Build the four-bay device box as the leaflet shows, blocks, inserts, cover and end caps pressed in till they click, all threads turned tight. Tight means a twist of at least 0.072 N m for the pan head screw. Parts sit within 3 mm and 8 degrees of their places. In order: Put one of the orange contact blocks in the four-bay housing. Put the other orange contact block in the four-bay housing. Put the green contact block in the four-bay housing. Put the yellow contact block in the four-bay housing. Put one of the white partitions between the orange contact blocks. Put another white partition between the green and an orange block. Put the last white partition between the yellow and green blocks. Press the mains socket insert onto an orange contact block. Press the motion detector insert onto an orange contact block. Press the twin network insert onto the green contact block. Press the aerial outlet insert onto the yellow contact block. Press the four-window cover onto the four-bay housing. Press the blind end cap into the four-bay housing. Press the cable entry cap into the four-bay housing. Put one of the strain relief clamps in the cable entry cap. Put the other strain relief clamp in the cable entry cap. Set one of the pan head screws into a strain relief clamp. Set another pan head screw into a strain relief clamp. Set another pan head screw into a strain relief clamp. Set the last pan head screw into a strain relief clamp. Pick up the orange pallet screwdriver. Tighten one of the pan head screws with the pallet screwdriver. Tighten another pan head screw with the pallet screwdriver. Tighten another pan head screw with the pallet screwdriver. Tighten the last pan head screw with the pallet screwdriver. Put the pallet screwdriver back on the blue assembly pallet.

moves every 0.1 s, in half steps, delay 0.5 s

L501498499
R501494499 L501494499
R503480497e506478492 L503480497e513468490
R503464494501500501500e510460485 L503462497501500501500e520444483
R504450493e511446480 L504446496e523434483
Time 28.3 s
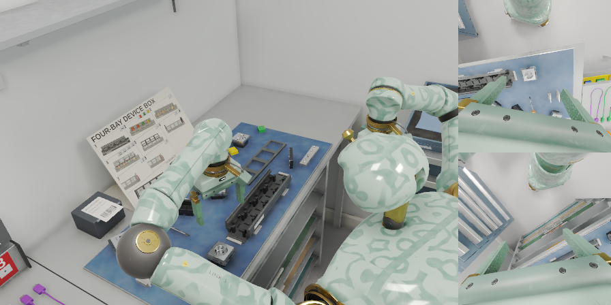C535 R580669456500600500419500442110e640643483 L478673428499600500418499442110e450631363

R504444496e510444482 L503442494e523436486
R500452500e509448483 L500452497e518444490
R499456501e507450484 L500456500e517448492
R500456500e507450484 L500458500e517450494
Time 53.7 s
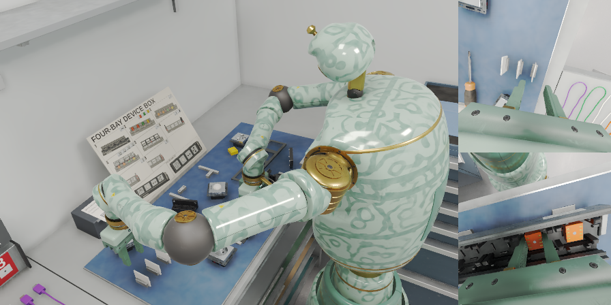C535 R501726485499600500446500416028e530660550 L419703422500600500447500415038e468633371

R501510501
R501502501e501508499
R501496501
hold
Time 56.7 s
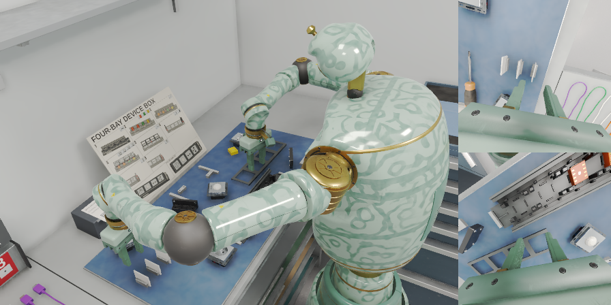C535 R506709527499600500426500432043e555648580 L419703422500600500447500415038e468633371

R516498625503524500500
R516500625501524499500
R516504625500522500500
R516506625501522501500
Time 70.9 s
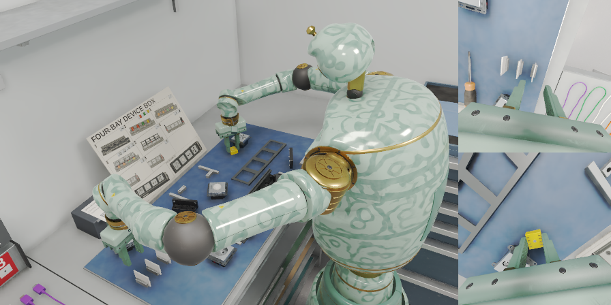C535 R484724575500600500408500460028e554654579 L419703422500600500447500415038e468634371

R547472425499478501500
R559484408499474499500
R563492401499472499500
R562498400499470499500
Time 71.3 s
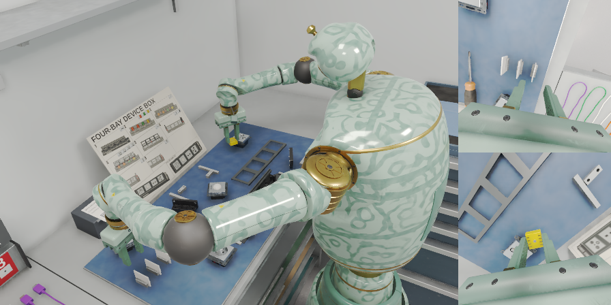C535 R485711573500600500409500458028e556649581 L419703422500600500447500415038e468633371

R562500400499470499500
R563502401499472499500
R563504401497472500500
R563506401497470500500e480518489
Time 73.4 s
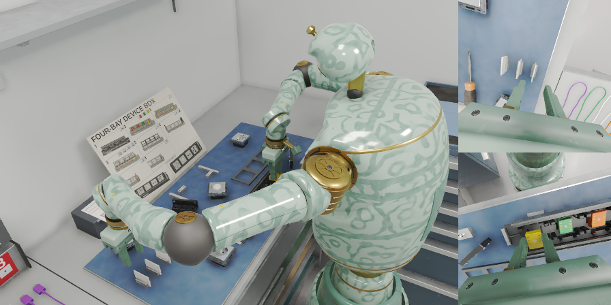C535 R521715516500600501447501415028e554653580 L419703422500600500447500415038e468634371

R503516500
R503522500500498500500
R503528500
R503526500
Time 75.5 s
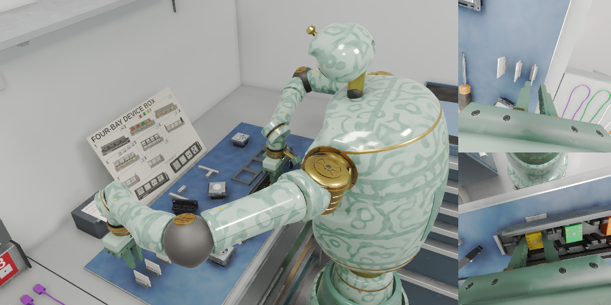C535 R521725516500600501448501415028e554657579 L419710422500600500447500415018e467636372

R477442576499542499500
R468464602499556499500
R465486613500562500500
R464496614500564500500
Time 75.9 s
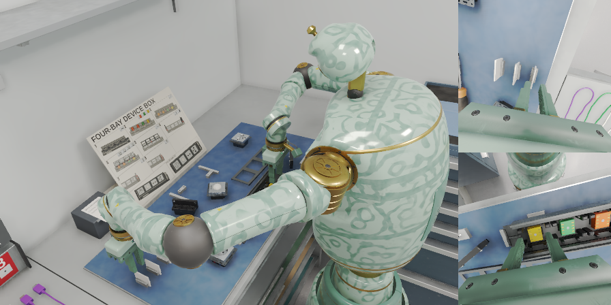C535 R521716517499600501447500415043e555652580 L419713422500600500447500415018e467637372

R465500616501566501500
R467500614501564501500
R465502616503564500500
R462502616501564499500
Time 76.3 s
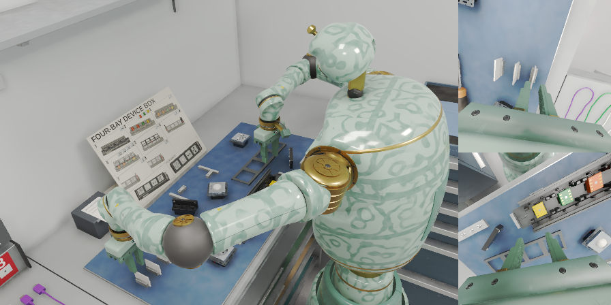C535 R517704531500600500426500433043e564646586 L419713422500600500447500415018e467637372

R464502614500564500500
R465500613501564501500
R467502611503562500500
R468502604503558500500
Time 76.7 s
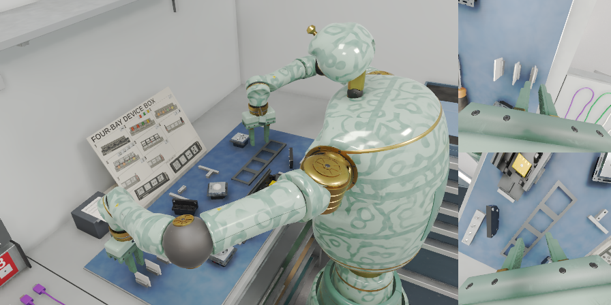C535 R509703555499600500404499474043e573645589 L419713422500600500447500415018e467637372

R475500580503546500500
R483500554503530500500
R491500525503514500500
L501500499
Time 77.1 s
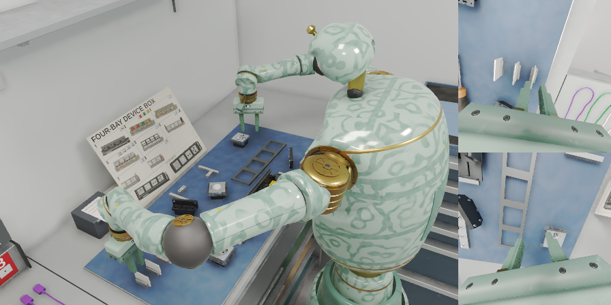C535 R502703579500600499402500520043e573646589 L419713422500600500447500415018e467637372

R500500500
R500500500501500501500
hold
hold
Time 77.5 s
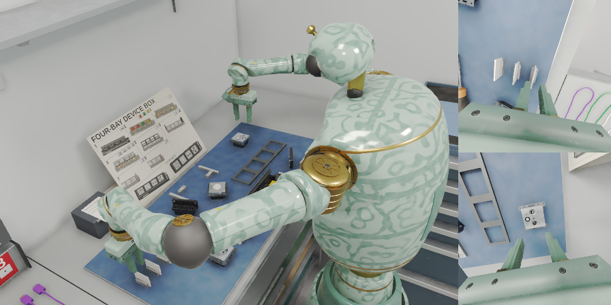C535 R496703596500600499414501551043e567646587 L419713422500600500447500415018e467637372

L503518503
L504538504
L503548503500502500500
L501544501
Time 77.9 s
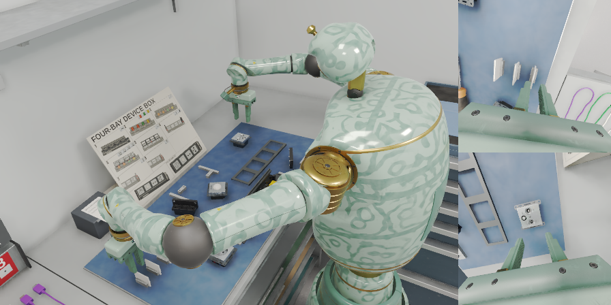C535 R496704597500600500415500553043e567646587 L419713422500600500447500415018e467637372

R501498499 L501534501
L500522500
L501510499
hold
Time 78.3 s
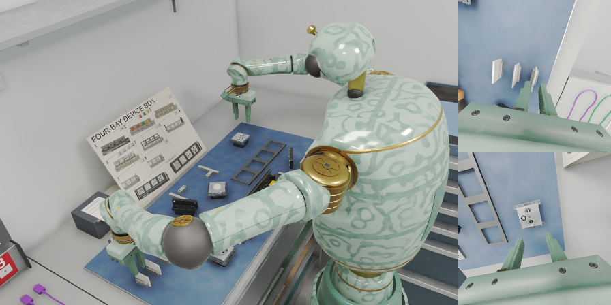C535 R496704597500600500415500553043e567646587 L420717423500600500447500415018e467638373

L501500499
hold
L500498500500500500482
hold
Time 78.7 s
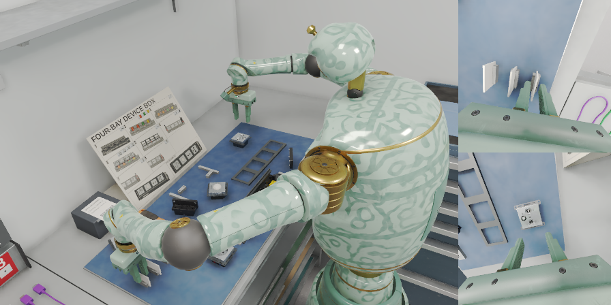C535 R496704597500600500415500553043e567646587 L420724423500600500446500416018e465641375

hold
hold
L501498499
L501486499
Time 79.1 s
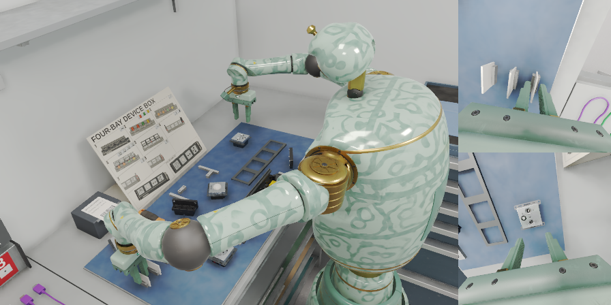C535 R496704597500600500415500553043e567646587 L420725423500600500446500416018e466641374

L501472499
L501458499
L501450499
L500446500
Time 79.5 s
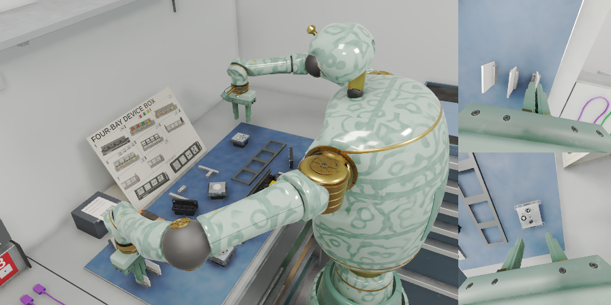C535 R496704597500600500415500553043e567646587 L420725423500600500446500416002e465641375

L504446501
L518448513e504474496
L537454526
L562466543
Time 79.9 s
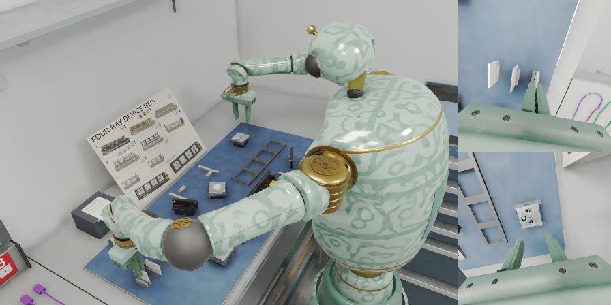C535 R496704597500600500415500553043e567646587 L420718423500600500446500416002e466639373

L584480557
L593490566
L594496567
L596500569
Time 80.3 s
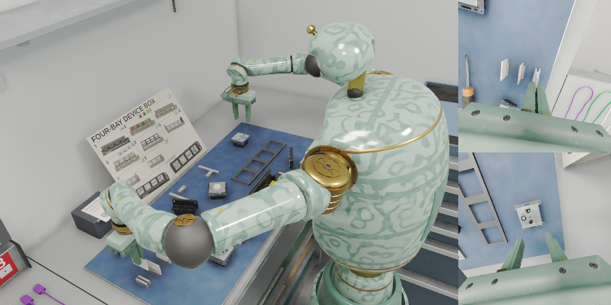C535 R496704597500600500415500553043e567646587 L421709424500600500446500416002e468635371

L597500567
L597500567500500500500e477480554
L596500569e475476563
L594502567e475478575
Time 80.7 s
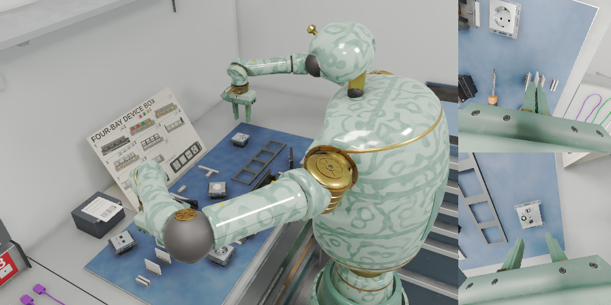C535 R496704597500600500415500553043e567646587 L439704436499600500446500416002e468632371

L596500569
L597504567
L596508569
L596514569
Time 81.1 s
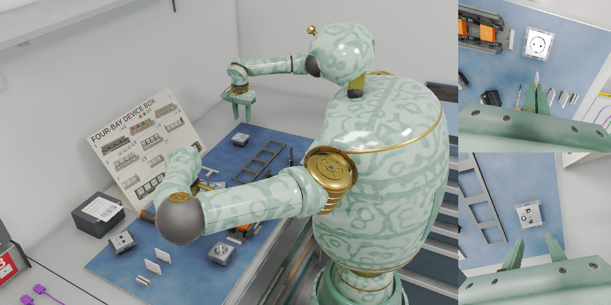C535 R496703597500600500415500553043e567646587 L457704449499600500446500416002e464629379

L590516563
L570514549
L546512533
L524506516
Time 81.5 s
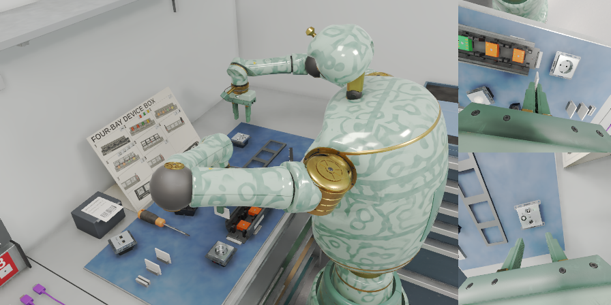C535 R496703597500600500415500553043e567646587 L479704464499600500446499416002e460624397

L508502506
hold
hold
hold
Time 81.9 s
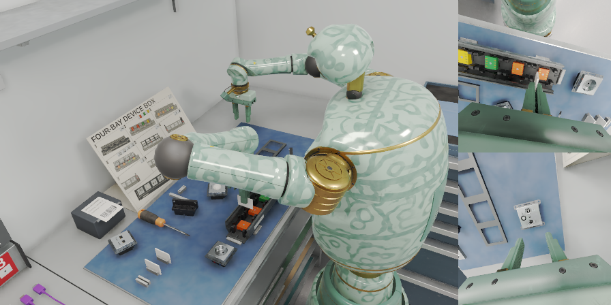C535 R496704597500600500415500553043e567646587 L494707474499600500446499416002e459622419

hold
L500524500
L497546500499498499500
L499544499
L500528500
L501522499
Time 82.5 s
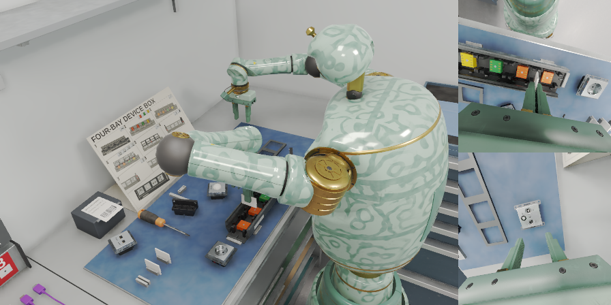C535 R496704597500600500415500553043e567646587 L497708477500600501446500416002e459623422

L501522499
L500522500
L500522500
L500522500
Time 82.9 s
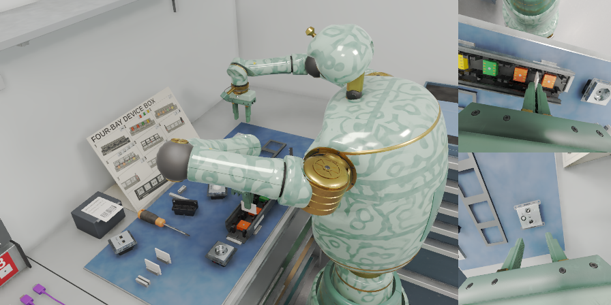C535 R496704597500600500415500553043e567646587 L496715477501600500447500415002e458628424

L501522499
L500514500
L500506500
hold
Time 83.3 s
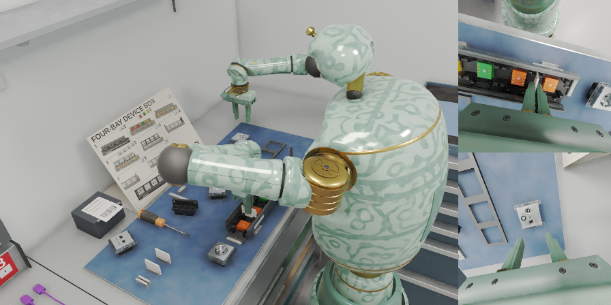C535 R496704597500600500415500553043e567646587 L496720477501600500447500415002e458631425

hold
L501502499500500500516
hold
hold
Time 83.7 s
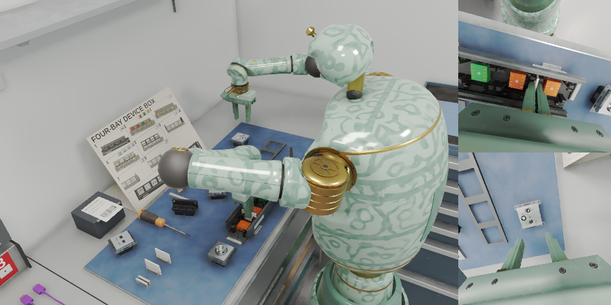C535 R496704597500600500415500553043e567646587 L496724477501600500447500415002e458635426

hold
L500492500
L501482499
L501466499
L501450499
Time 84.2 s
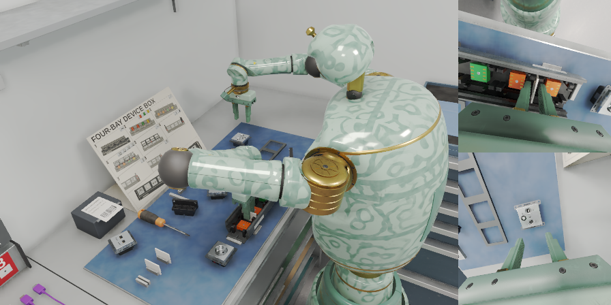C535 R496704597500600500415500553043e567646587 L496724477500600500447500415018e458635426

L492446494
L476452484
L451464467
L421476449
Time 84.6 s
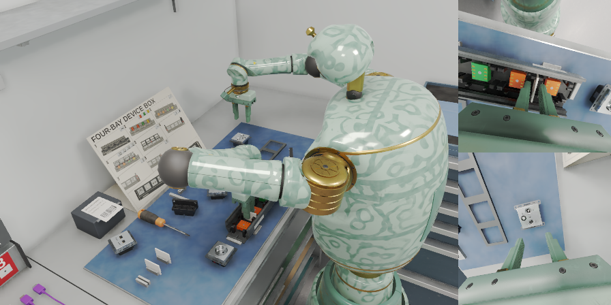C535 R496704597500600500415500553043e567646587 L496723477500600500447500415018e458634426

L406486436
L400494433
L400498436
L400500436
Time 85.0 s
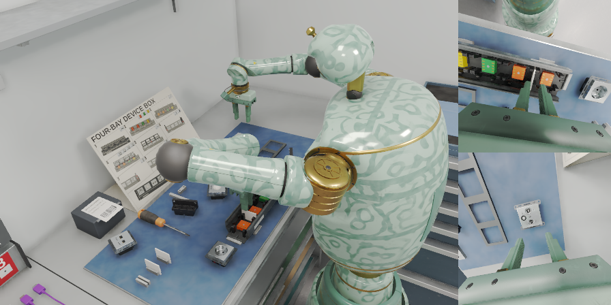C535 R496704597500600500415500553043e567646587 L494713475500600500447500415018e458626421

L403500436
L401498434
L400500436
L400504436
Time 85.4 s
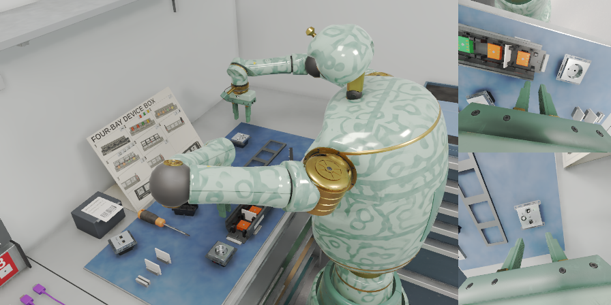C535 R496703597500600500415500553043e567646587 L476709464501600501447501415018e459626399

L401508437
L403512438
L417514447501498501500
L439512461
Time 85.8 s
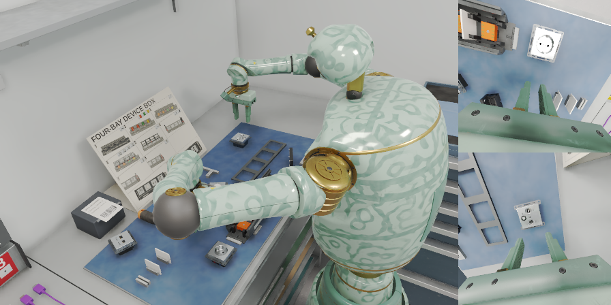C535 R496704597500600500415500553043e567646587 L458709452501600500447501415018e463630382

L465506479
L486502491
L499500499499500501500
hold
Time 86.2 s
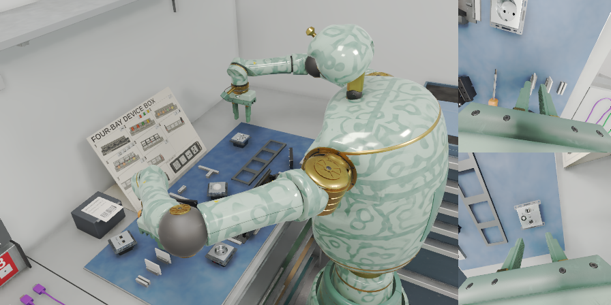C535 R496703597500600500415500553043e567646587 L434711437501600500447500415018e465634376

hold
L500498500
hold
L499498501
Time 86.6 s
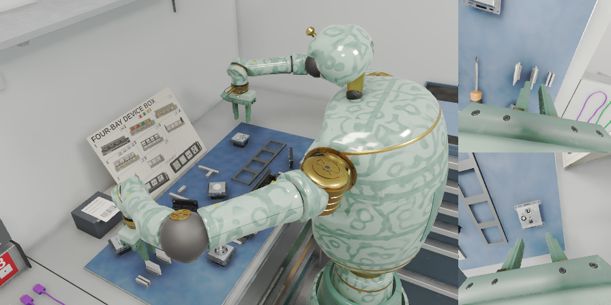C535 R496704597500600500415500553043e567646587 L425713432500600500447501415018e465636375

hold
hold
hold
L504520501500502500500
L504540501e494508511
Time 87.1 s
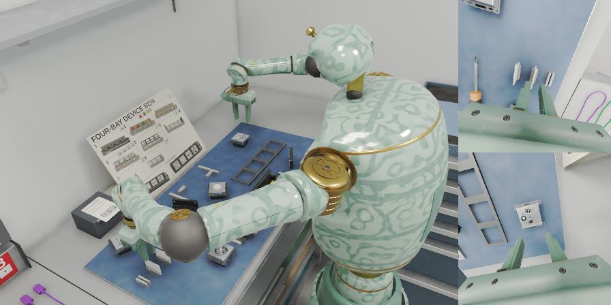C535 R496704597500600500415500553043e567646587 L425713432500600500448500415018e465636375

L501550501500502500500
L501546501
L501536499
L501522499
hold
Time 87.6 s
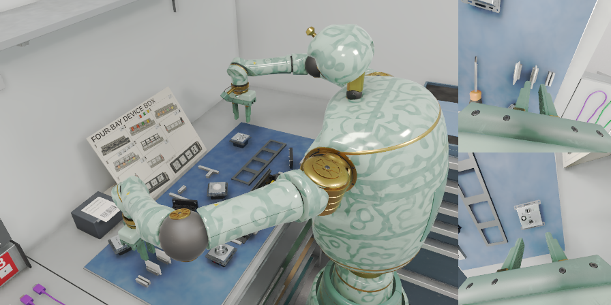C535 R496703597500600500415500553043e567646587 L425714432500600500447500415018e465637376

L501502499
L500500500
hold
L500498500500500500482
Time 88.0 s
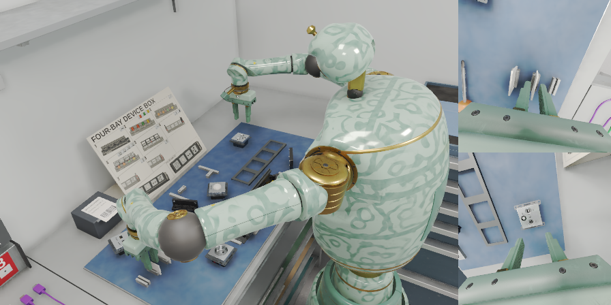C535 R496704597500600500415500553043e567646587 L426724432500600500446500416018e464639378

hold
hold
hold
L501496499
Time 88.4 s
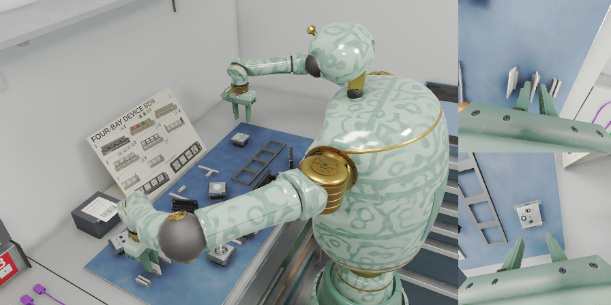C535 R496704597500600500415500553043e567646587 L426725432500600500446500416018e464640378

L501486499
L501472499
L501458499
L501448501
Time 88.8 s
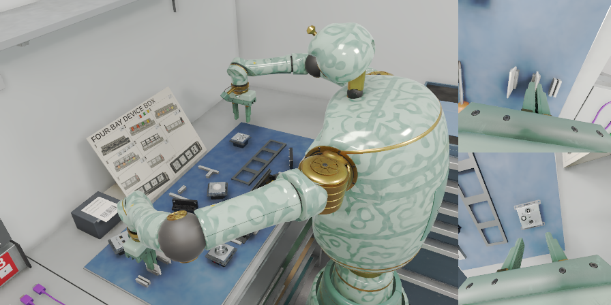C535 R496704597500600500415500553043e567646587 L426725432500600500446500416002e463640378

L503446500
L504446501
L518450513
L537454529
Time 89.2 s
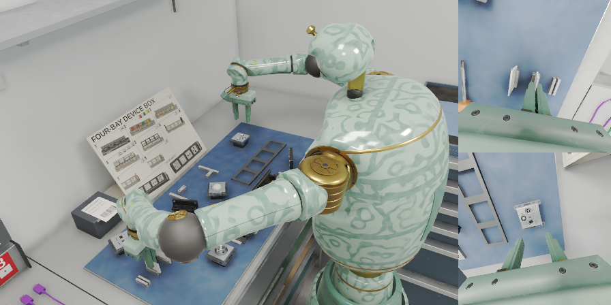C535 R496704597500600500415500553043e567646587 L426722432500600500446500416002e464639378

L565466549
L587478566e493472521
L598490571e487474535
L600498573
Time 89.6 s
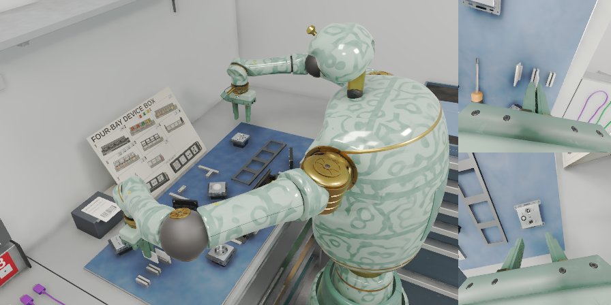C535 R496704597500600500415500553043e567646587 L426711432500600500446500416002e465635375

L601502574
L600500576
L601500577500500500500
L603500576
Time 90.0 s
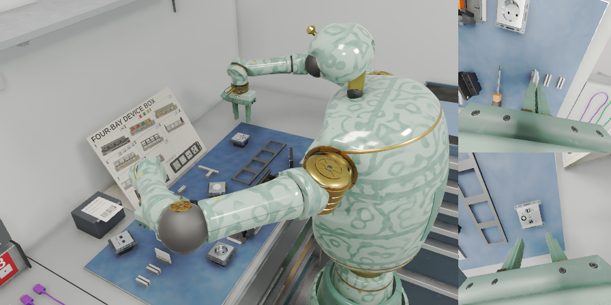C535 R496703597500600500415500553043e567646587 L438704442500600500446500416002e465631377

L601500574
L600502576
L601504577
L601508574
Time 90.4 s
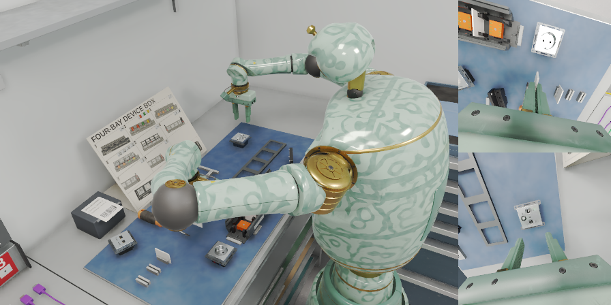C535 R496704597500600500415500553043e567646587 L459704457500600500446500416002e461626388

L600514573
L594516570
L575514556
L549512536
